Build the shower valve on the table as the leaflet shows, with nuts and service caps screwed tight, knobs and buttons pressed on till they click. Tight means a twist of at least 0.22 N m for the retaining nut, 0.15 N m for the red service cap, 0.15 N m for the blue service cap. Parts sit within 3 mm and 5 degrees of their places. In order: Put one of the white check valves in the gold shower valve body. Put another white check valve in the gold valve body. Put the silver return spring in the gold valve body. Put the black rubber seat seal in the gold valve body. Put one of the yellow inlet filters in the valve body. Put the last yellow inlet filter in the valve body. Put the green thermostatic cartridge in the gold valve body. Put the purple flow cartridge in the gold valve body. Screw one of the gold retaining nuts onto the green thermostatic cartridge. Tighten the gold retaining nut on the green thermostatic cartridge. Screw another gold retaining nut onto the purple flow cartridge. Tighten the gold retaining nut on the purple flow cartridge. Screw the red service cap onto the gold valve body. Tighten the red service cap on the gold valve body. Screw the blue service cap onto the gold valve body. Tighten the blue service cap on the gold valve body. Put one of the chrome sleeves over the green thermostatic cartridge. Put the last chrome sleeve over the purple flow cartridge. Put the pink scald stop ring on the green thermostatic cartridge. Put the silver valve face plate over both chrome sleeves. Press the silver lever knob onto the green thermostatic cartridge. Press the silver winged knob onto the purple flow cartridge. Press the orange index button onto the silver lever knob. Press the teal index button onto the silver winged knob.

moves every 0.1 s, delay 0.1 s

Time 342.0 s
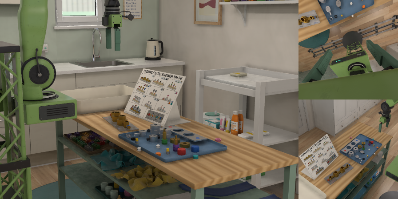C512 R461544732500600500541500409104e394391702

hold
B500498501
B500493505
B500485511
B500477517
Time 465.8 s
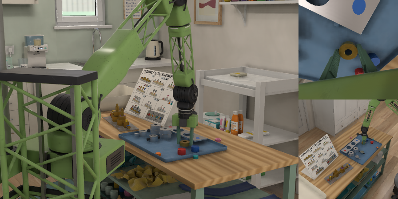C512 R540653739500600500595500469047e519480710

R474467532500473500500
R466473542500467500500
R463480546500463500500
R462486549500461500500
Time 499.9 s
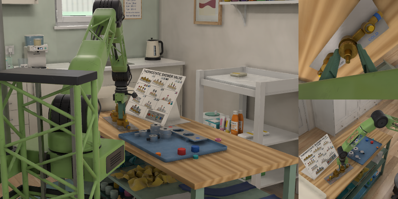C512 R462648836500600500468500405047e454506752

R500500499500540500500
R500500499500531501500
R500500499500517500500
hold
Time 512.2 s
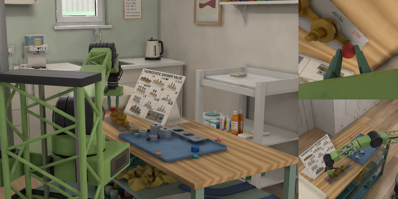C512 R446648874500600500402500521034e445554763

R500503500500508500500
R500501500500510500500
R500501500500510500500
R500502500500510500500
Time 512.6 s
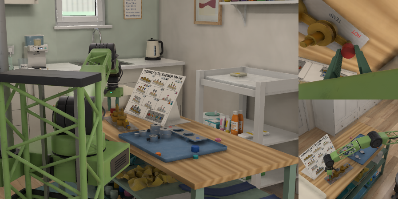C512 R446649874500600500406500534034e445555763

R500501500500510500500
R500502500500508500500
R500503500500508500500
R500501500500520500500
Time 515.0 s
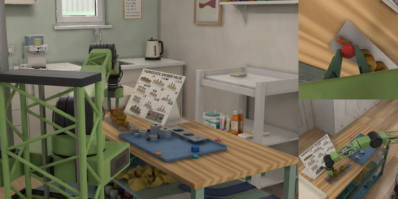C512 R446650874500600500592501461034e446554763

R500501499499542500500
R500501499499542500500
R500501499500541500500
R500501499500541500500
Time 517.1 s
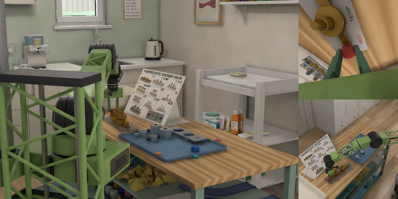C512 R446650874500600500401500483034e445555763

R500500500500500500508
hold
hold
R500500500500498500500
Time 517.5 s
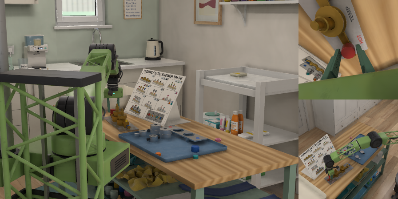C512 R446650874500600500401500483043e445555763

R500500500500483500500
R500500500500468500500
R500500500500461500500
R500500499500460500500
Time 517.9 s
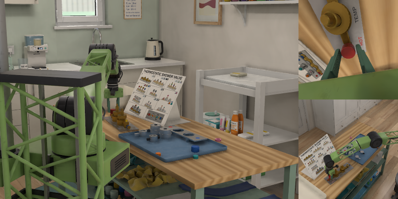C512 R446650874500600500412500453043e445555763

R500500499500460500500
R500500500500460500500
R500500501500459500500
R500500500499459500500
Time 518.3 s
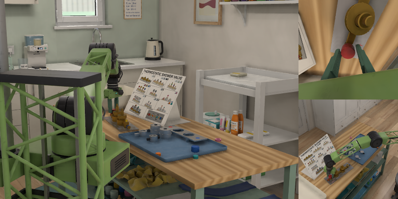C512 R446650874500600500454500411043e445554763

R500500500499460500500
R500501500500460500500
R500500500500460501500
R500499500500460500500
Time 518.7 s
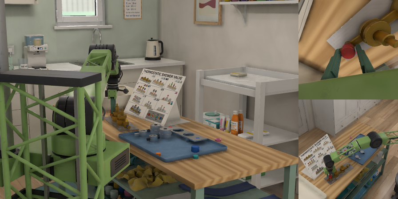C512 R446650874500600500514500401043e445555763

R500501500500460500500
R499499500500459500500
R500499500500459500500
R500500500500460500500
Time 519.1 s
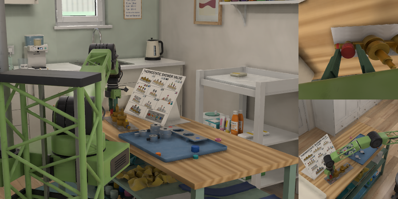C512 R446650874500600500568500427043e445555763

R500500500500460500500
R500500500500460500500
R500500500500460500500
R500500500500460500500
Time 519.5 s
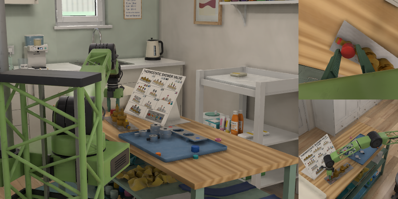C512 R446650874500600500598500478043e445555763

R500500500500460500500
R500500500500460500500
R500500500500459500500
R500500500500459500500
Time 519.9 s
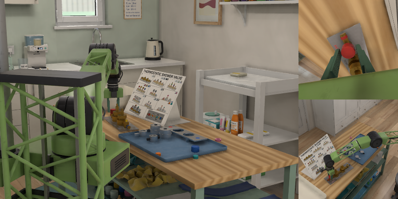C512 R446650874500600500592500538043e446555763

R500500500500460500500
R500500500500460500500
R500501500500460500500
R500500500500460500500
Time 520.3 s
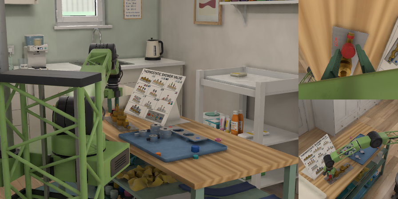C512 R446650874500600500554500584043e446555763

R500500500500460500500
R500500500500460500500
R500500500500459500500
R500500500500459500500
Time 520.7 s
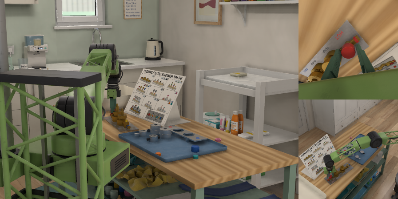C512 R446650874500600500496500600043e446555763

R500500500500460500500
R500500500500460500500
R500499500501460500500
R500500500501460500500
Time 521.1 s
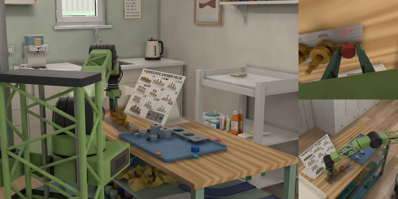C512 R446650874500600500440500580043e446555763

R500500500500460500500
R500501500500460500500
R500500500500462500500
R500499500500476500500
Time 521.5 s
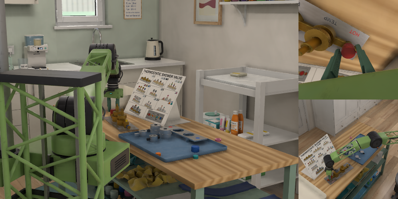C512 R446650874500600500405500532043e446555763

hold
hold
R500500500500500500483
hold
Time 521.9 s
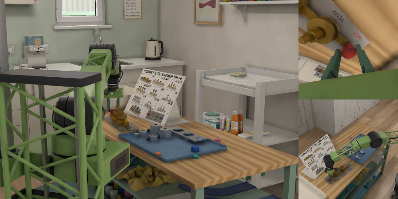C512 R446650874500600500402500518043e446555763

hold
hold
hold
hold
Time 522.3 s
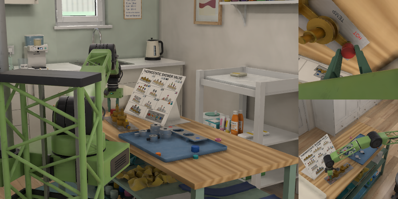C512 R446650874500600500402500518035e446555763

R500500500500503500500
R500500500500518500500
R500500500500533500500
R500500500500540500500
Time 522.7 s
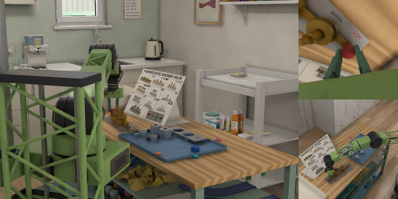C512 R446650874500600500406500535035e445555763

R500500500500541500500
R500500500500541500500
R500500500500542500500
R500500500500542500500
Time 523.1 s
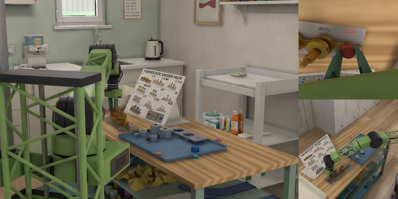C512 R446650874500600500444500583035e445555763

R500500500500541500500
R500500500500541500500
R500500499500542500500
R500500499500542500500
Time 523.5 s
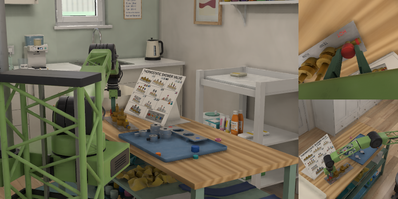C512 R446650874500600500503500600035e445555763

R500500499500541500500
R500500499500541500500
R500500499500541500500
R500500499500541500500
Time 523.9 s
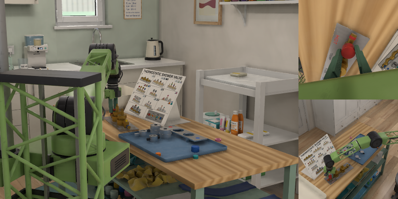C512 R446650874500600500561500579035e445555763

R500500499500542500500
R500500499500542500500
R500500499500541500500
R500500499500541500500
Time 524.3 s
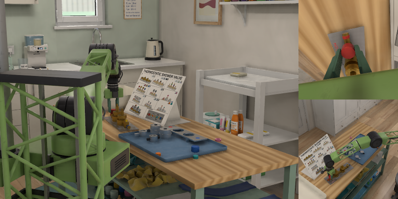C512 R446650874500600500596500528035e445555763

R500500499500542500500
R500500499500542500500
R500500499500541500500
R500500499500541500500
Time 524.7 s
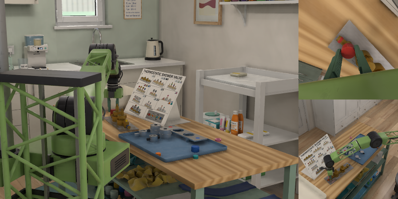C512 R446650874500600500594500467035e445555763

R500500499500541500500
R500500499500541500500
R500500499500542500500
R500500499500542500500
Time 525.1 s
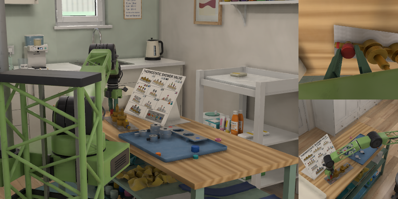C512 R446650874500600500557500418035e445555763

R500500499500541500500
R500500499500541500500
R500500499500542500500
R500500499500542500500
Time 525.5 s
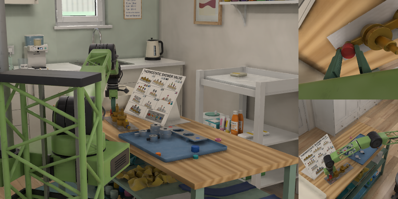C512 R446650874500600500498500400035e445555763

R500500499500541500500
R500500500500541500500
R500500500500541500500
R500500500500541500500
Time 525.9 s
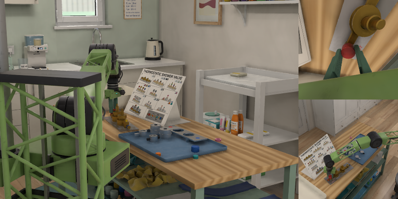C512 R446650874500600500440500420035e445555763

R500500499500542500500
R500500500500542500500
R500500500500538500500
R500500500500524500500
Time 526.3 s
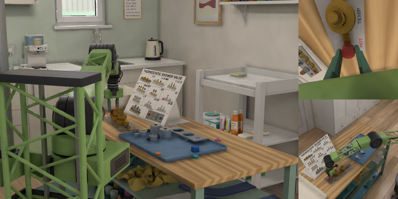C512 R446650874500600500405500470035e445555763

hold
hold
R500500500500500500500
R500500500500500500510
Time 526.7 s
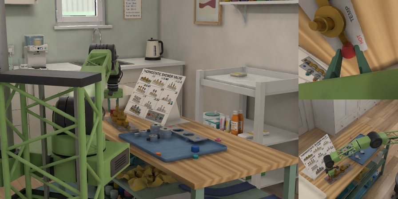C512 R446650874500600500401500483035e445555763

R500500500500500500507
hold
hold
R500500500500497500500
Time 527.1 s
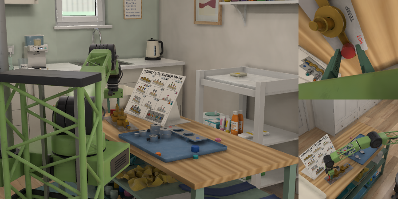C512 R446650874500600500401500483042e445555763

R500500500500483500500
R500500500500468500500
R500500500500461500500
R500500500500460500500
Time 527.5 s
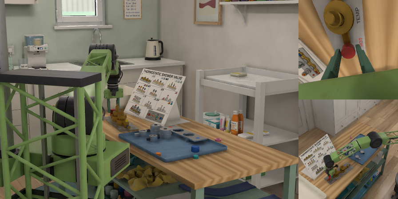C512 R446650874500600500416500446042e445555763

R500500500500460500500
R500499500500459500500
R500500500500459500500
R500500499500460500500
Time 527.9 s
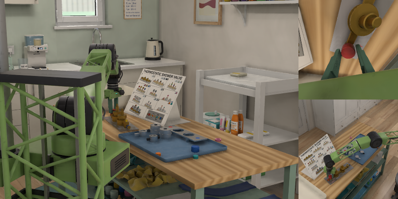C512 R446650874500600500462500408042e445555763

R500500499500460500500
R500499500500460500500
R500500501500460500500
R500501500500460500500
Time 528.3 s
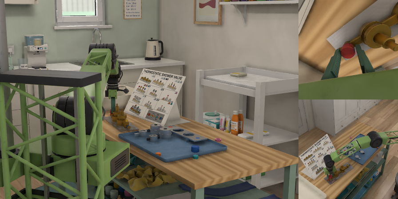C512 R446650874500600500521500402042e445555763

R500500500500460500500
R500499500500460500500
R500500500499459500500
R500500500500459500500
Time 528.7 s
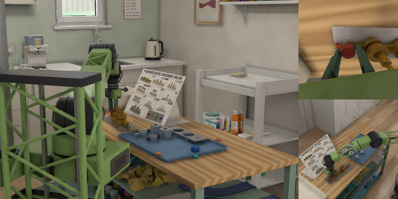C512 R446650874500600500573500432042e445555763

R500501500500460500500
R500499500500460500500
R500500500500460500500
R500500500500460500500
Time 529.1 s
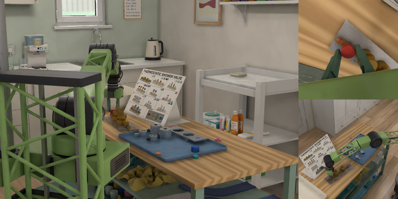C512 R446650874500600500599500486042e446555763

R500500500500460500500
R500501500500460500500
R500500500500459500500
R500499500500459500500
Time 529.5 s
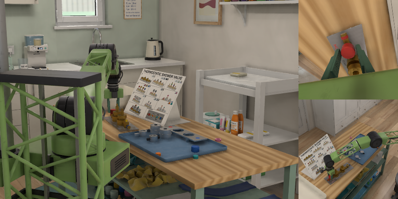C512 R446650874500600500589500545042e446555763

R500500500500460500500
R500500500500460500500
R500500500500460500500
R500500500500460500500
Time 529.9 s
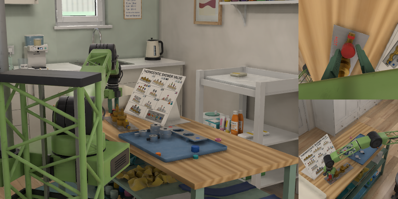C512 R446650874500600500547500588042e446555763

R500500500500460500500
R500500500500460500500
R500500500500459500500
R500500500500459500500
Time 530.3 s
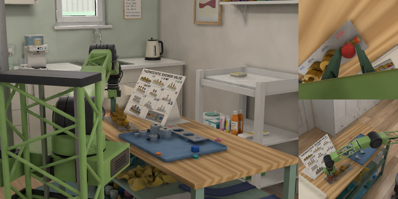C512 R446650874500600500488500599042e446555763

R500500500500460500500
R500500500501460500500
R500500500501460500500
R500500500500460500500
